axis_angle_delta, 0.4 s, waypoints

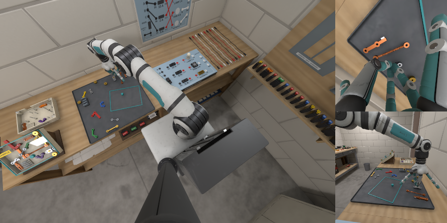R 754 214 72, -1 -7 -100, 6 100 -8, 2, tips 0 -10 146, 111 -36 131, 5 3 149, -7 7 147, -112 -37 130. Base. Camera -8 174 823, 31 -20 -93, -51 -86 1

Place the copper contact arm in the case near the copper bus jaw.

position: 0.0 -0.9 0.1; rotation: 1.00 0.08 -0.05 0.5; gripper: 0.0; thumb: 0.0 0.5 0.1; index: 0.1 0.0 -0.1; middle: -0.5 -0.2 0.0; ring: 0.5 -0.5 0.2; little: -0.1 -0.1 -0.1
base: 0.0 -1.0 0.1
